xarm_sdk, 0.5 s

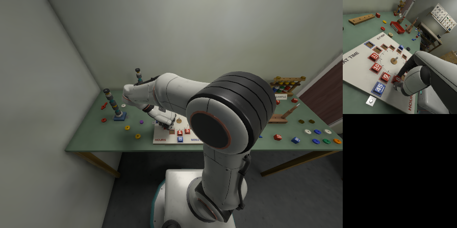R 419 188 825, -1 0 -100, 0 -100 0, 9, tips 21 46 177, 22 87 178, 10 64 89, -14 61 80, -31 59 72. Base. Head 0 50. Camera 18 157 1410, 64 0 -77, 0 -100 0
arm.set_servo_cartesian([419.2, 187.5, 824.7, 179.9, 0.4, 0.1])
arm.set_gripper_position(53)
arm.move_thumb(21.5, 45.7, 176.6)
arm.move_index(21.8, 87.3, 178.0)
arm.move_middle(9.7, 63.9, 89.2)
arm.move_ring(-14.1, 60.5, 79.8)
arm.move_little(-31.1, 59.4, 72.4)
base.move(0.0, 0.0, 0.0)
head.move(0.0, 50.0)

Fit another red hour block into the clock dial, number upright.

arm.set_servo_cartesian([418.9, 187.4, 819.6, 179.9, 0.4, 0.1])
arm.set_gripper_position(69)
arm.move_thumb(21.4, 43.2, 176.8)
arm.move_index(21.8, 88.4, 178.0)
arm.move_middle(9.6, 63.2, 89.5)
arm.move_ring(-14.2, 60.6, 79.8)
arm.move_little(-30.3, 59.1, 72.8)
base.move(0.0, -0.1, 0.0)
head.move(0.1, 50.1)
